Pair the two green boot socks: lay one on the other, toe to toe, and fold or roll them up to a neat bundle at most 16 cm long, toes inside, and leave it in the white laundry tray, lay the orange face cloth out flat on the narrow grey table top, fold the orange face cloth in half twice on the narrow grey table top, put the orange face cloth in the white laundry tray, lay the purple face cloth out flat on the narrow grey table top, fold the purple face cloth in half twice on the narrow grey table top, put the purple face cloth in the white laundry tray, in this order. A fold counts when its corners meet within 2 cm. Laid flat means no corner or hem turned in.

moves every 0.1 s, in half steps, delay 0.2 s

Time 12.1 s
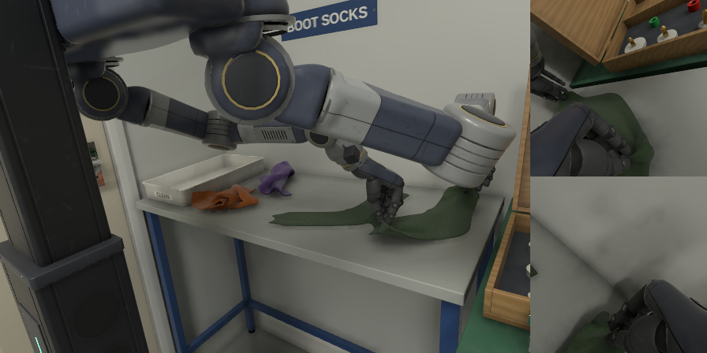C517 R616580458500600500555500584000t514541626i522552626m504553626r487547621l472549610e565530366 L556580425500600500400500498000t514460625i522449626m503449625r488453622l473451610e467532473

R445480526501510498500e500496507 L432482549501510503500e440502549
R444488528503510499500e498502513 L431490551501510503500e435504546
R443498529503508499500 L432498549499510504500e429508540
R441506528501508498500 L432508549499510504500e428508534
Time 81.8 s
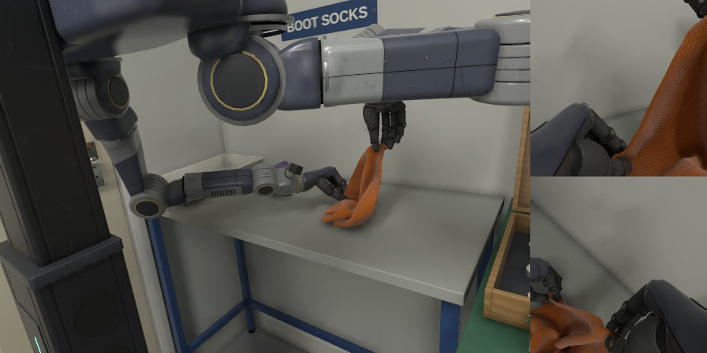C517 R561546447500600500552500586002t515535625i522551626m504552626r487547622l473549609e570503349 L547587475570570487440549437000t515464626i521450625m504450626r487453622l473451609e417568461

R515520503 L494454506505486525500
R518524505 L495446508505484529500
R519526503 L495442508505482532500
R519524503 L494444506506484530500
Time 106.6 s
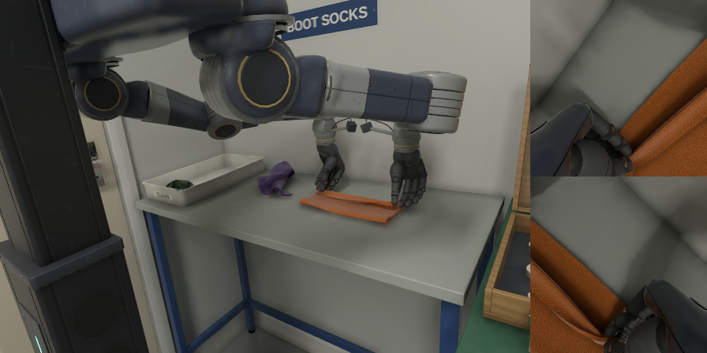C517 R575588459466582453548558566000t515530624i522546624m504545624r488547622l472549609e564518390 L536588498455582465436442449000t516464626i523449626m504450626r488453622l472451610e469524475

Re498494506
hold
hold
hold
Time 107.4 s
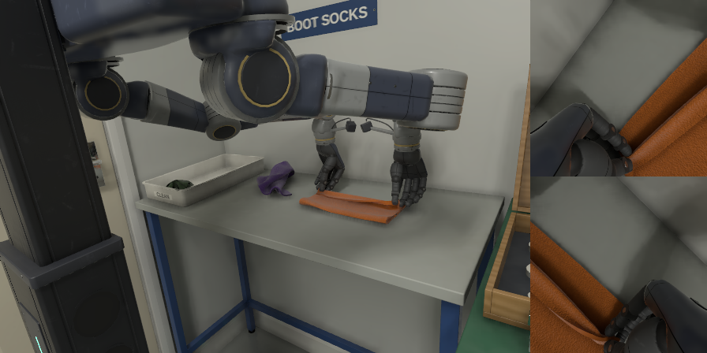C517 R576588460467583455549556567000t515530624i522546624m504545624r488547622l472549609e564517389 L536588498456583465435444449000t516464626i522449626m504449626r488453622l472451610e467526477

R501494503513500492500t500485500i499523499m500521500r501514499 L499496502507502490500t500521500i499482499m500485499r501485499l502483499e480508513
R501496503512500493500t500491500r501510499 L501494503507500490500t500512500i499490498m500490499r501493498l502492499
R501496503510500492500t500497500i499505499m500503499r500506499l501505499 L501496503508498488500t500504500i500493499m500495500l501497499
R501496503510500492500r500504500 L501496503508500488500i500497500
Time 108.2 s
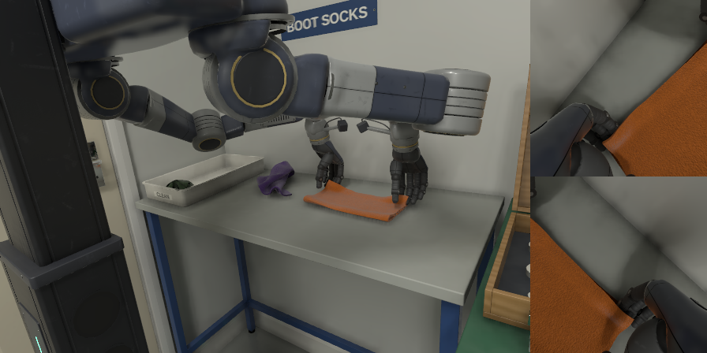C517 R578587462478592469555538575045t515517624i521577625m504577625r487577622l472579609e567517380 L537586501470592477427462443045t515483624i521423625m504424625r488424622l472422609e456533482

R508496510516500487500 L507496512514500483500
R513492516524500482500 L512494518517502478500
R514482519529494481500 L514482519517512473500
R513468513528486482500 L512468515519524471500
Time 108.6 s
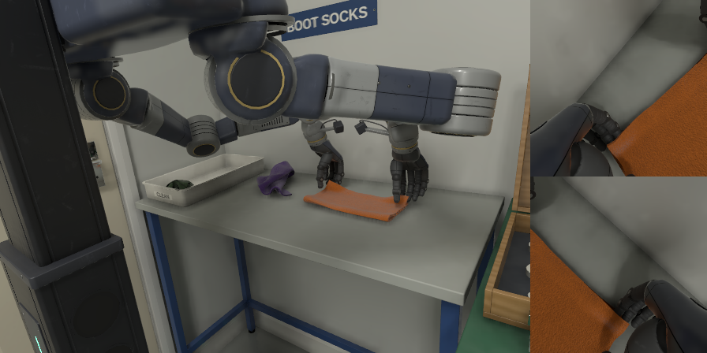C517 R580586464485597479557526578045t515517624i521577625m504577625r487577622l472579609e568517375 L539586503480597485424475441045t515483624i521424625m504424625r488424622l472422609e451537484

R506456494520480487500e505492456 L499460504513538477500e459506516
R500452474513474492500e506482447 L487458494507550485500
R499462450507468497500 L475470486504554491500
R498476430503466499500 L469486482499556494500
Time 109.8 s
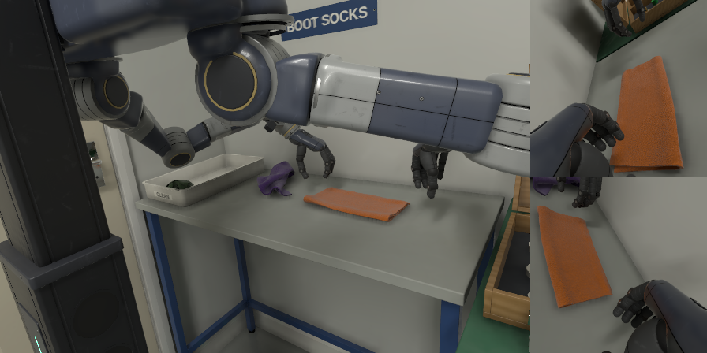C517 R584571434500600500502500600045t515517624i521577625m504577625r487577622l472579609e563518334 L528576498506600497408506538045t515483624i521424625m504424625r488424622l472422609e431543489

R498494470 L485498493501520498500
L494498498500506500500
hold
R497500501
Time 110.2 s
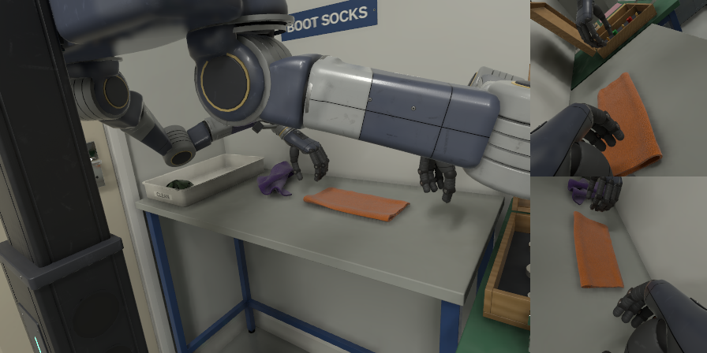C517 R584569423500600501486499599045t515517624i521577625m504577625r487577622l472579609e559519326 L524576495507600495421509561045t515483624i521424625m504424625r488424622l472422609e432542489

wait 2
L498500499
hold
R498500499
hold
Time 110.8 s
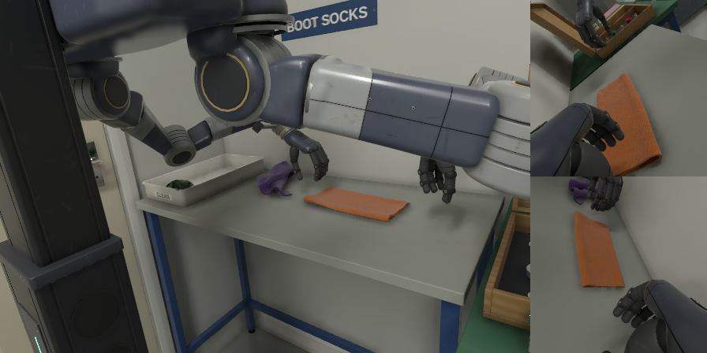C517 R584569423500600500487500599045t515517624i521577625m504577625r487577622l472579609e559519326 L524576495507600495421509561045t515483624i521424625m504424625r488424622l472422609e432542489

hold
R496498499
L506508502500504500500
L522528503498512499500
L533542505498516499500
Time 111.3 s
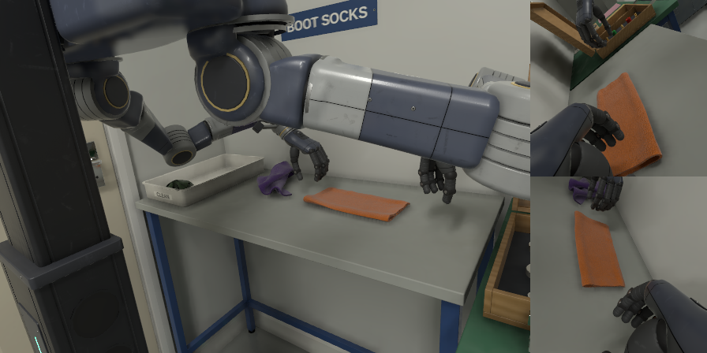C517 R584569423500600500487500599045t515517624i521577625m504577625r487577622l472579609e559519326 L524576495507600495421509561045t515483624i521424625m504424625r488424622l472422609e432542489

L531546504499514497500
L522544503499510497500
L509542501e524492492
L500528500
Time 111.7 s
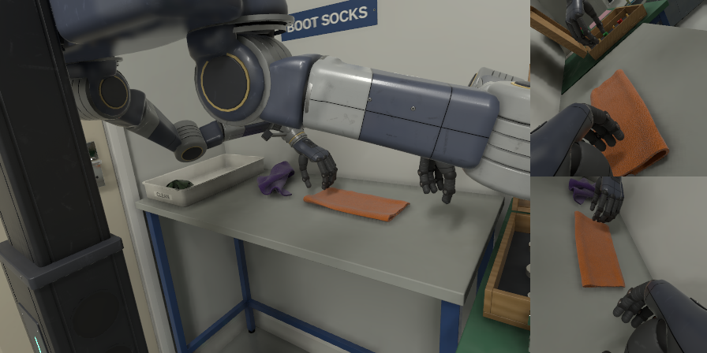C517 R584569423500600500487500599045t515517624i521577625m504577625r487577622l472579609e559519326 L530585496507600493428510569045t515483624i521424625m504424625r488424622l472422609e441540487

L496512499
hold
hold
Lt500496500i500503500m500504500r500504500l500504500
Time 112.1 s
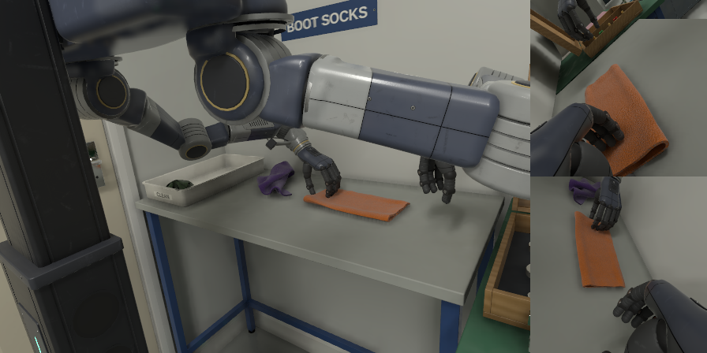C517 R584569422500600500487500599045t515517624i521577625m504577625r487577622l472579609e559519326 L532590497507599493430510570044t515483624i521424625m504424625r488424622l472422609e445539486

Lt500495500i500504500m500505500r500505500l500505500
Li500504500m500505500r500505500l500505500
Li500504500m500505500r500505500l500505500
Lt500495500i500504500m500505500r500505500l500505500
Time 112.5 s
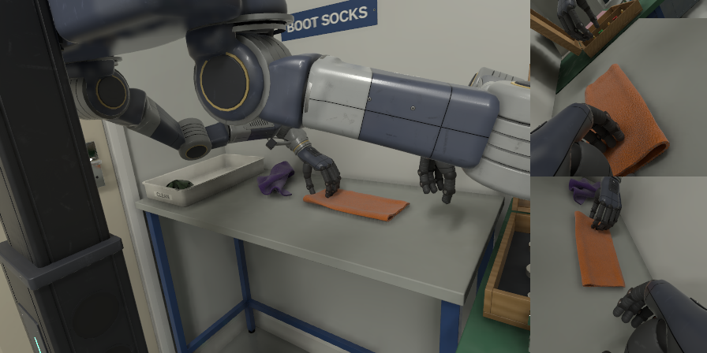C517 R584569423500600500487500599045t515517624i521577625m504577625r487577622l472579609e559519326 L532590497507600493430510570042t515483624i521426625m504426625r488427622l472425609e445538486

Li500504500m500505500r500505500l500505500
Lt499500500i500504500m500505500r500505500l500505500
Li500504500m500505500r500505500l500505500
Li500504500m500506500r500505500l500505500
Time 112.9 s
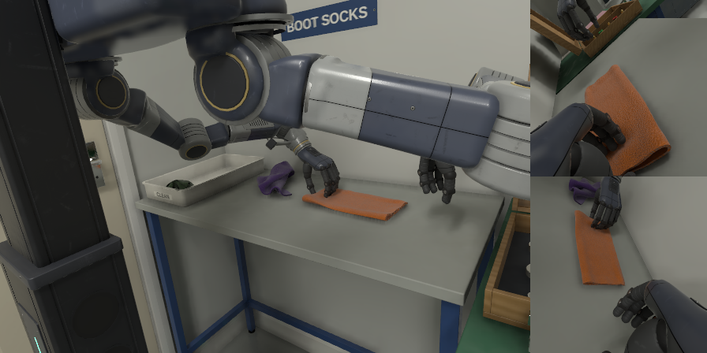C517 R584569423500600500487500599045t515517624i521577625m504577625r487577622l472579609e559519326 L532590497507600493430510570035t515480624i521430625m504431625r488433622l472431609e445538486

Li500504500m500506500r500505500l500505500
Li500504500m500506500r500506500l500505500
Li500504500m500506500r500506500l501505500
Li500504500m500506499r500506500l501506500
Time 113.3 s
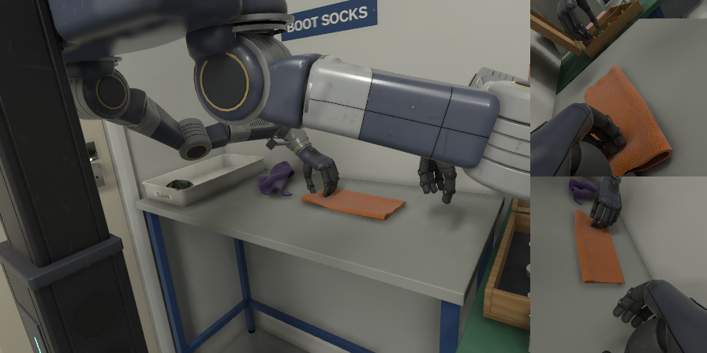C517 R584569422500600500487500599045t515517624i521577625m504577625r487577622l472579609e559519326 L532590496507599493430510570030t515481624i521435625m504437626r488439622l472438609e445539486

Li500504501m500506500r500506500l500505500
Li500504500m500505500r500506500l500505500
Li500505500m500505500r500506499l500505500
Li500505500m500500499r500505499l500505500
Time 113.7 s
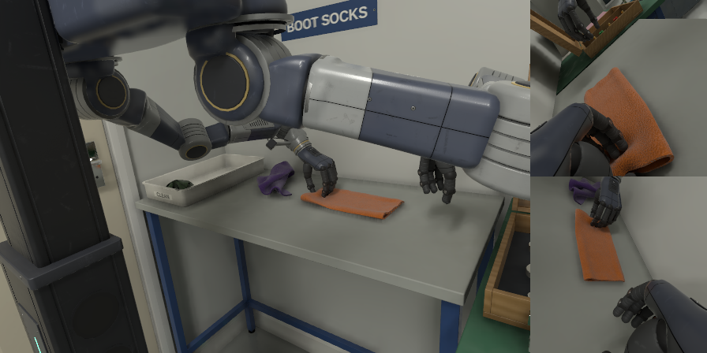C517 R584569423500600500487500599045t515517624i521577625m504577625r487577622l472579609e559519326 L532590496508599493430511570025t515482624i521440625m504443625r487446622l472445609e445539486

Li500505500m500499500
Li500506500
Li500506499
Lt500490499i500504498m500500501r500499500l500499500
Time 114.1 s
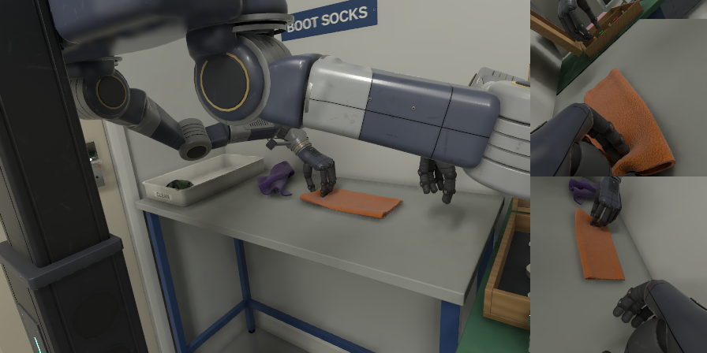C517 R584569423500600500487500599045t515517624i521577625m504577625r487577622l472579609e559519326 L532590496508599493430511570021t515481624i521446626m504446624r487452622l472450609e445539486

Lt501482497i500506497m500502499r501500500
Lt502478496i500509497m500504499r500501500l501500500
Lt502482496i499510497m500504499l500501500
Lt501484496m500504499
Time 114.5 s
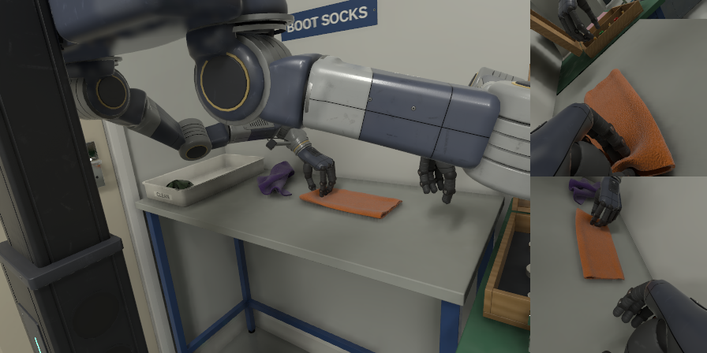C517 R584569423500600500487500599045t515517624i521577625m504577625r487577622l472579609e559519326 L532590496508599492430511570010t515474624i521449625m504447624r488452622l472450609e445539486

Lt501483496i499511496m500505499
L494504501t501483495m501506499
L498488496t502482494i499511495
L504470491t501480494m500506498
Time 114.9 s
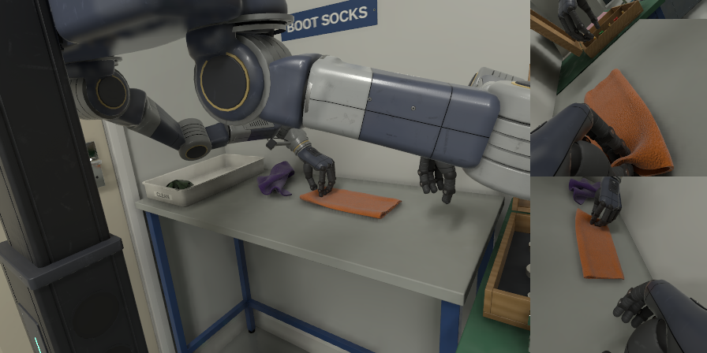C517 R584569423500600500487500599045t515517624i521577625m504577625r487577622l472579609e559519326 L532590496508599493430511570005t515470624i521451625m504449624r487453622l472451609e445539486

L508456488m500506498
L506456487
L501472491
hold
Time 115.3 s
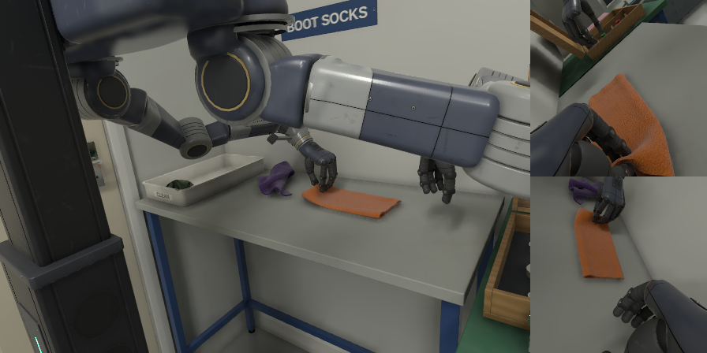C517 R584569423500600500487500599045t515517624i521577625m504577625r487577622l472579609e559519326 L534585495507599493429510570004t516470624i522451625m504450625r487453622l472451609e445538487

hold
hold
hold
L511478486502500501500
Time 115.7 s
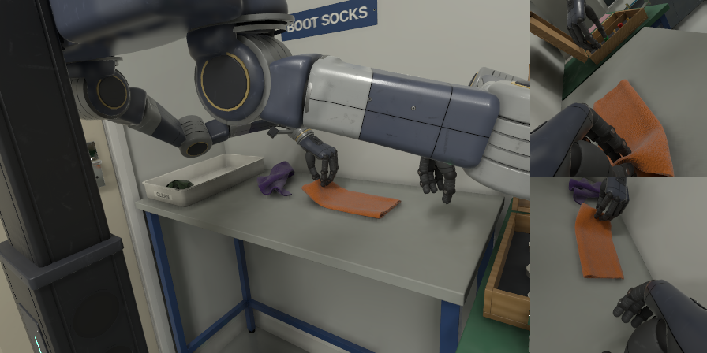C517 R584569423500600500487500599045t515517624i521577625m504577625r487577622l472579609e559519326 L534581494507599493429510570004t516470624i522451625m504450626r487453622l472451609e445537487

L527458470503500502500
L545452453506498506500
L558458440507496507500
L566474431509496508500e562462478
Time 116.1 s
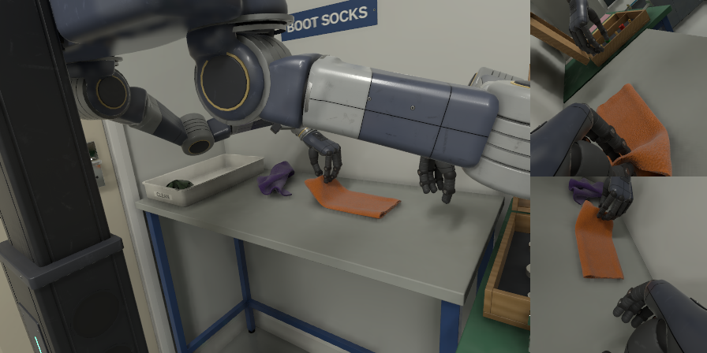C517 R584569423500600500487500599045t515517624i521577625m504577625r487577622l472579609e559519326 L537577491506600494429509570004t516470624i522451625m504450626r487453622l472451609e447535487

L567492429509496508500
L565510433507496507500
L559526438507498507500
L545538453507498504500
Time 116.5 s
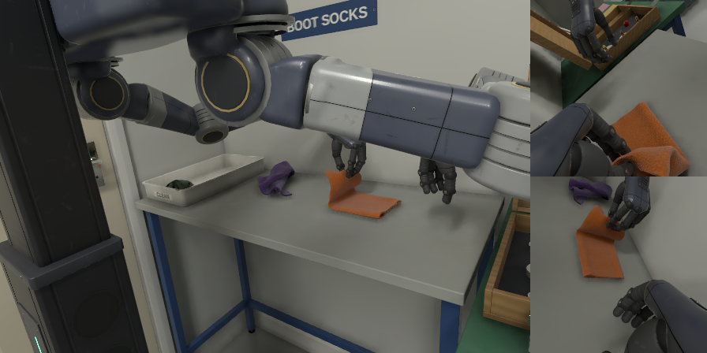C517 R584569423500600500487500599045t515517624i521577625m504577625r487577622l472579609e559519326 L552571477499600500427500568004t515470624i522451625m504450626r487453622l472451609e460527482

L529542466
L516544479502498501500
L509542487
L503524492503500499500
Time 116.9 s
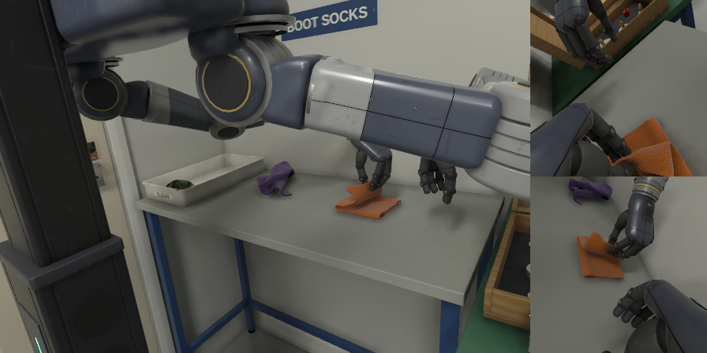C517 R584569423500600500487500599045t515517624i521577625m504577625r487577622l472579609e559519326 L563579466495600504426494567004t515470624i522451625m504451626r487453622l472451609e472525471

hold
hold
hold
hold
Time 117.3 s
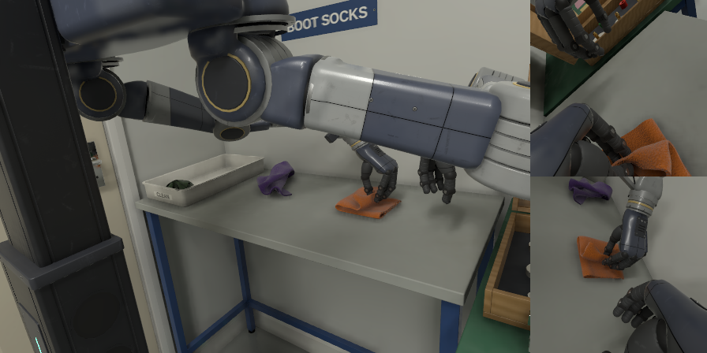C517 R584569423500600500487500599045t515517624i521577625m504577625r487577622l472579609e559519326 L565585465494600505426493567004t515470624i522451625m504451626r487453622l472451609e475525466

L499498497498500499500r500499500
L502498494t501489497i499501499m500497499r499491502l498492501
L502498494499500497500t500505500i500482502m500484501r499479502l497480502
L502498494498500496500t500517500i500474501m500473501r499473500l500469500
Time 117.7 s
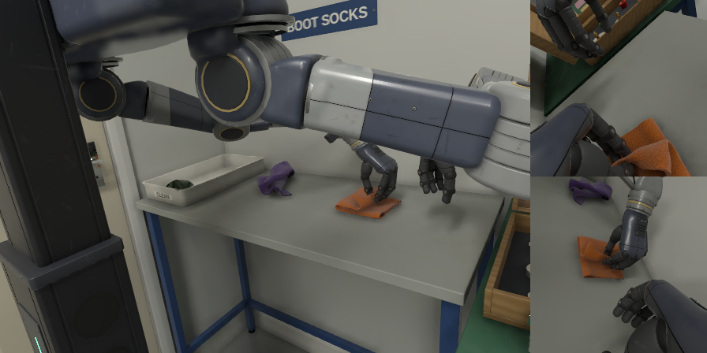C517 R584569423500600500487500599045t515517624i521577625m504577625r487577622l472579609e559519326 L565585465495600505426493567004t515470624i522451625m504451626r487453622l472451609e475525466

L502496494t500520500i499475499m500473499r500476499l502476499
L503496492498500499500i499483499m500484499r502487498
L501496491498500499500t500505500m500494499r501493499l502494499
L500498493498500496500
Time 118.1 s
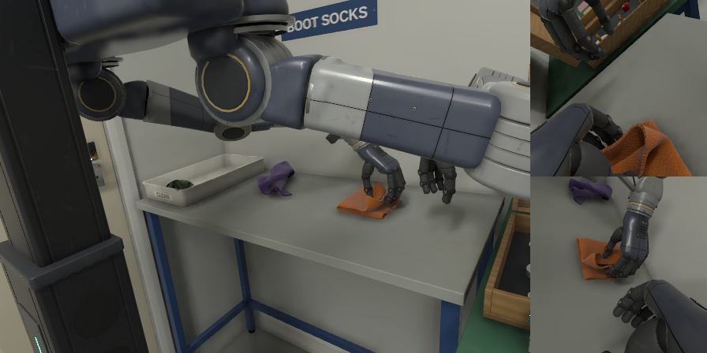C517 R584569423500600500487500599045t515517624i521577625m504577625r487577622l472579609e559519326 L566585464496600503426495567042t515483624i521427626m504425626r486425623l471422610e476524465

L502498494r500498500
L501498496498500499500
L502496494498500499500
L500496493499500497500
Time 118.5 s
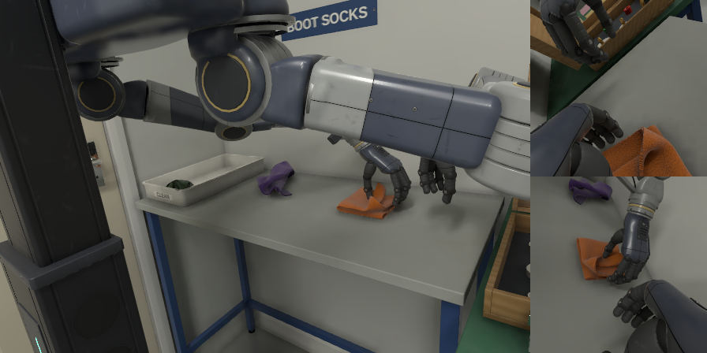C517 R584569423500600500487500599045t515517624i521577625m504577625r487577622l472579609e559519326 L568585462498600502426497567054t515488624i521419626m504419625r487419622l473416609e477524464

L500496493498500496500
L502496494
L511486486496500495500
L517474478494500491500
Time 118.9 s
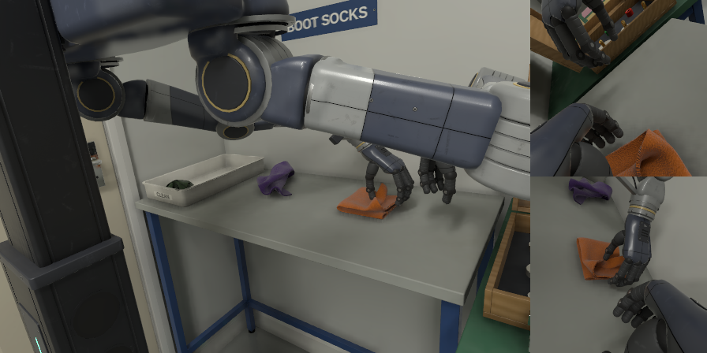C517 R584569423500600500487500599045t515517624i521577625m504577625r487577622l472579609e559519326 L569585461499600500426499567054t515488624i521419626m504419625r487418622l473416609e478523462

L511456483492500490500
L499444494493500493500
L474444519493500493500
L451452539493500493500e443528573
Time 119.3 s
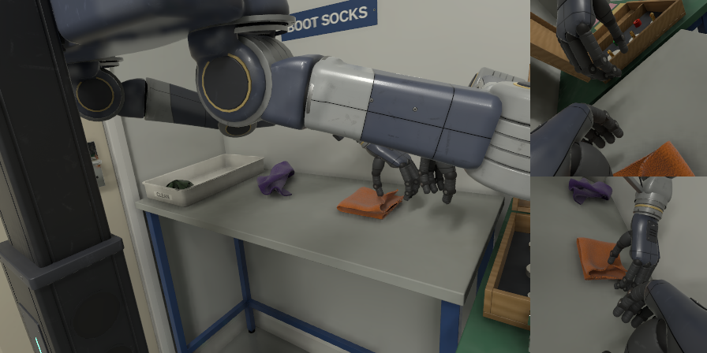C517 R584569423500600500487500599045t515517624i521577625m504577625r487577622l472579609e559519326 L573579457505600496426506567054t515488624i521419626m504419625r487418622l473416609e479521461

L434476557493500493500e433532571
L424500565494500494500e430538557
L422510569494500494500e430540545
L426510566494500494500e437532535
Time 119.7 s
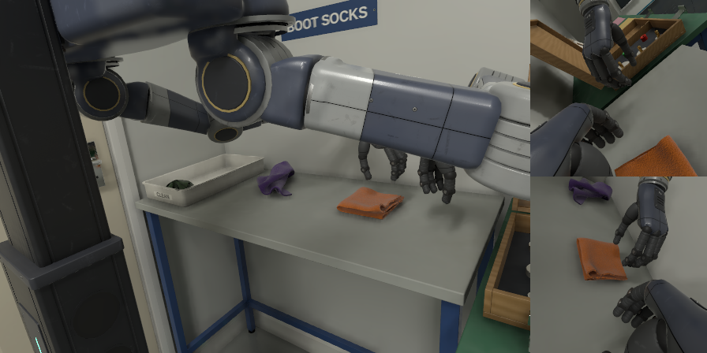C517 R584569423500600500487500599045t515517624i521577625m504577625r487577622l472579609e559519326 L565570465510599491426513566054t515488624i521419626m504419625r487418622l473416609e467528476

L438508555493500496500
L452506540495500497500
L471504522
hold
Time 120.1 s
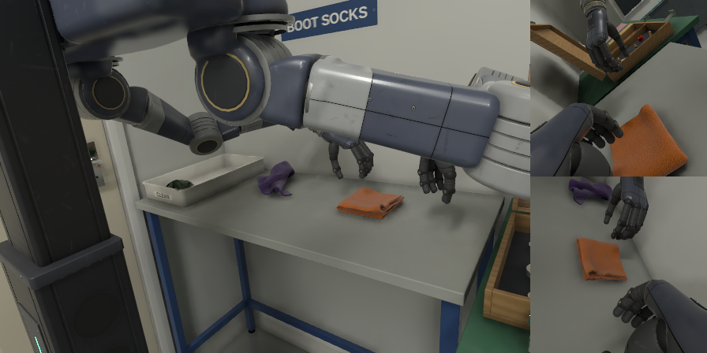C517 R584569423500600500487500599045t515517624i521577625m504577625r487577622l472579609e559519326 L550572479515598487427520566054t515488624i521419626m504419625r487418622l473416609e452535484

L498498499
hold
hold
hold
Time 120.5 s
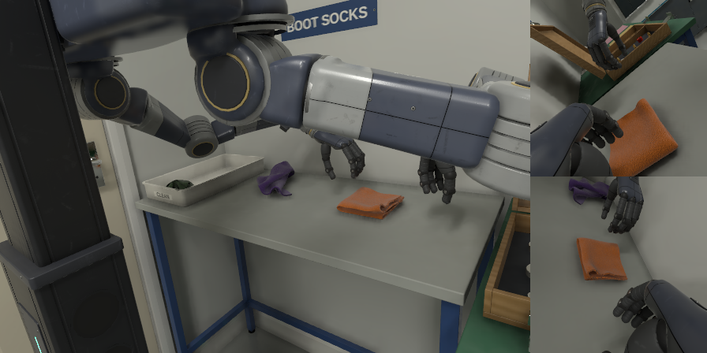C517 R584569423500600500487500599045t515517624i521577625m504577625r487577622l472579609e559519326 L547573482515598486427521565054t515488624i521419626m504419625r487418622l473416609e449537485

L512514493t500503500i500497500m500497500r500497500l500497500
L528532487
L534540484
L532540487
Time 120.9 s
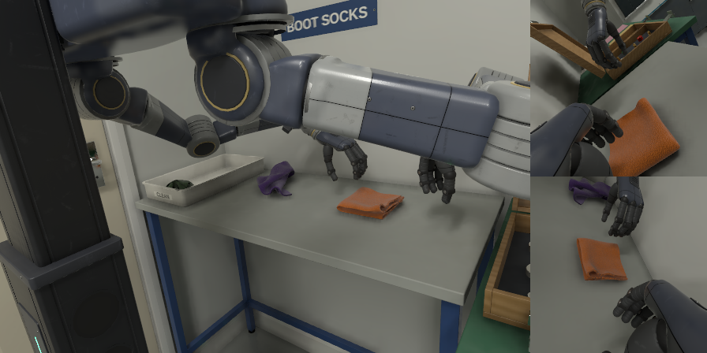C517 R584569423500600500487500599045t515517624i521577625m504577625r487577622l472579609e559519326 L549575481515598486427521565057t515489624i521417626m504417625r487417622l473414609e451537484

L520540491
L507538493
L501536496
L499530497
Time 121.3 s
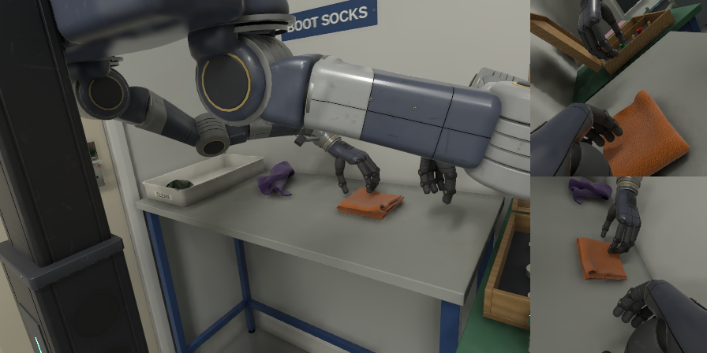C517 R584569423500600500487500599045t515517624i521577625m504577625r487577622l472579609e559519326 L555584479515598486427520565060t515491624i521416626m504416625r487415622l473413609e459536479

L499518497
hold
hold
Lt499499500i501500499
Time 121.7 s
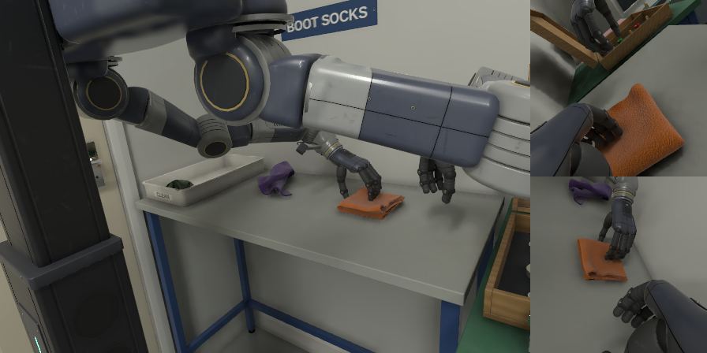C517 R584569423500600500487500599045t515517624i521577625m504577625r487577622l472579609e559519326 L556589478515598487427520565061t515491624i521416626m504416625r487415622l473413609e461536476

Lt499495500i501503499m500504500r500504500l500503500
Lt499494500i500505500m500505500r500505500l500504500
Li500506500m500505500r500505500l500504500
Lt499495500i500505500m500505500r500505500l500504500
Lt500495500i500505500m500505500r500505500l500504500
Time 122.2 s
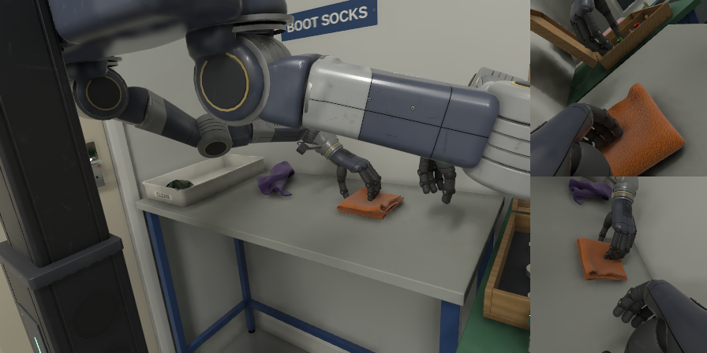C517 R584569423500600500487500599045t515517624i521577625m504577625r487577622l472579609e559519326 L556589478515598487427520565056t516490624i521418625m504419625r487419622l473416610e461536476

Li500505500m500505500r500505500
Lt500495500i500504500m500505500r500505500l500503500
Lt500495500i500505500m500505500r500505500l500503500
Lm500505500r500505500l500503500
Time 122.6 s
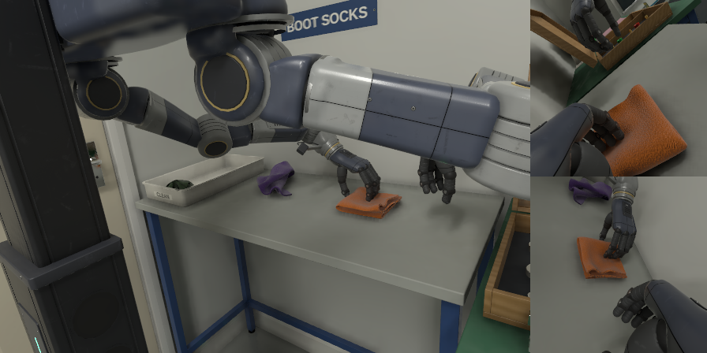C517 R584569423500600500487500599045t515517624i521577625m504577625r487577622l472579609e559519326 L556589478515598487427520565047t515486624i521424625m504424625r487424622l473421610e461536476

Lt500496500i500505500m500505500r500505500l500503500
Lt500496500i500505500m500505500r500505500l500504500
Lt500496500i500505500m500506500r500505500
Lt500495500i500505500m500506500r500505500l500504500
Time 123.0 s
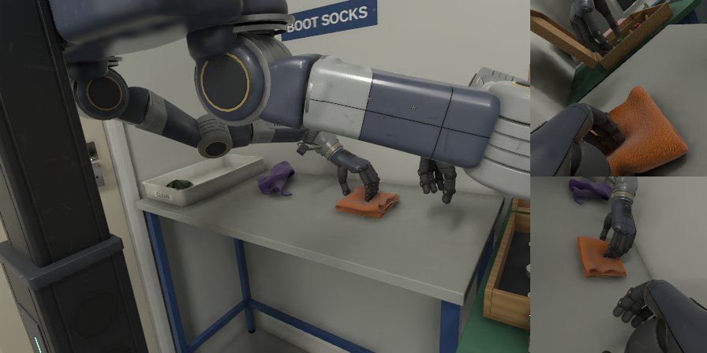C517 R584569423500600500487500599045t515517624i521577625m504577625r487577622l472579609e559519326 L556589478516598486427521565038t515481624i521428625m504429626r487430622l473424609e461536476

Lt500495500i500506500m500506500r500506500l500504500
Lt500495500i500506500m500506500r500506500l500505500
Lt500495500i500507500m500506500r500506500l500505500
Lt500495500i500507499m500506499r500506500l500505500
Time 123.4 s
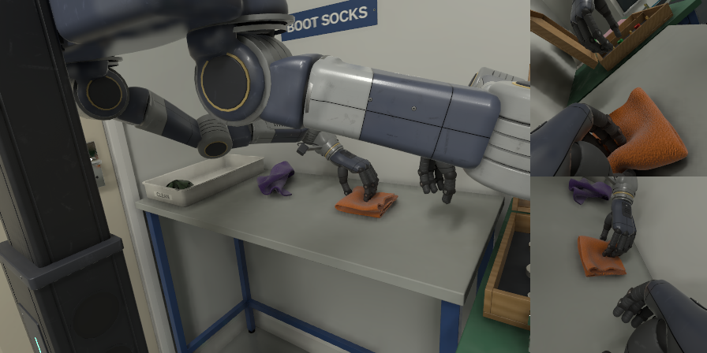C517 R584569423500600500487500599045t515517624i521577625m504577625r487577622l472579609e559519326 L556589478516598486427521565028t515477624i521433626m504434626r487436622l473429610e461536476

Lt500494500i500508499m500507499r500506499l500506500
Lt499494500i500508499m500507499r500507499l500506500
Lt499493499m500501499r500506499l500506500
Lt500489497i500507498m500504498r500503500l500507500
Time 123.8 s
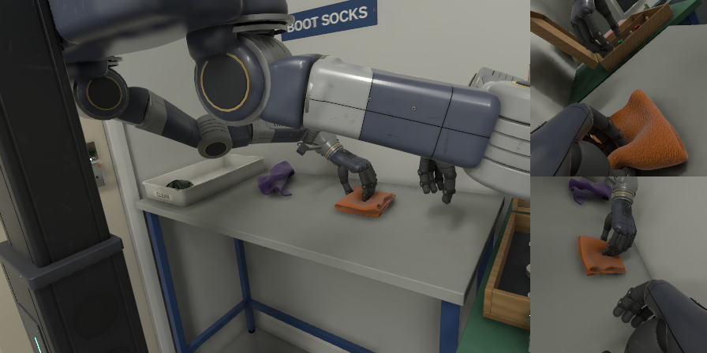C517 R584569423500600500487500599045t515517624i521577625m504577625r487577622l472579609e559519326 L556589478516598486427521565020t516474625i521438626m504439626r487443622l472436610e461536476

Lt501480494i499511496m500507497l500506500
Lt502475492i499515495m500509497
Li499514495
Lr501502499
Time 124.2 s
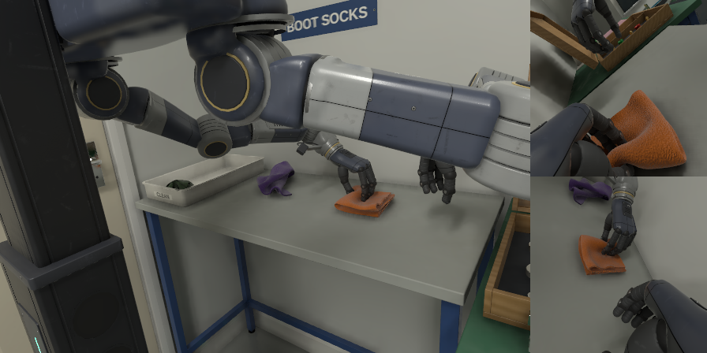C517 R584569423500600500487500599045t515517624i521577625m504577625r487577622l472579609e559519326 L556589478516598486427521565014t515469624i521440626m504440626r487446622l472445610e461536476

Li499515495m501509497l500501500
L494504501r500503499
L496482499
L498458496t502478492l500501500
L502438494i500515494m501509496r501503500
